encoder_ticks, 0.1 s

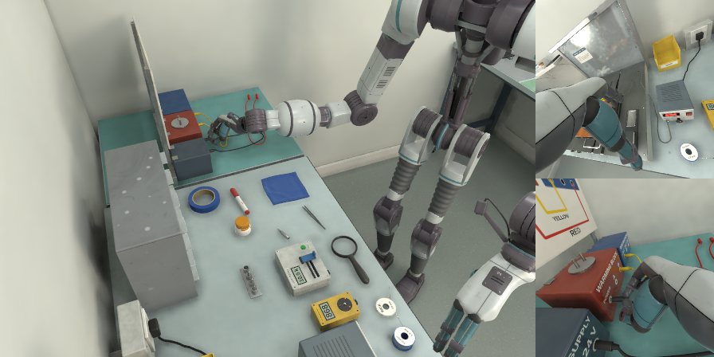R joints 6 13 28 94 -34 -65 118, 512 -725 36, 62 -37 -69, -51 -86 0, 0, tips 22 46 133, 27 69 137, 9 56 78. L joints 45 38 -14 96 37 -87 14, 753 394 322, 0 0 -100, -100 0 0, 119, tips 21 13 152, 30 -130 154, 6 -130 154. Torso joints 569. Base. Camera 1286 409 1088, -51 -52 -69, -70 71 -2
2119,2193,2364,3115,1662,1313,3388,0,22,46,133,27,69,137,9,56,78,2557,2485,1892,3138,2474,1055,2211,119,21,13,152,30,-130,154,6,-130,154,569,0,0,2048

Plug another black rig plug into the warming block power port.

2123,2196,2363,3108,1663,1314,3385,0,27,64,124,31,50,125,9,56,78,2556,2483,1890,3134,2474,1057,2210,119,21,13,152,30,-130,154,6,-130,154,570,0,0,2049
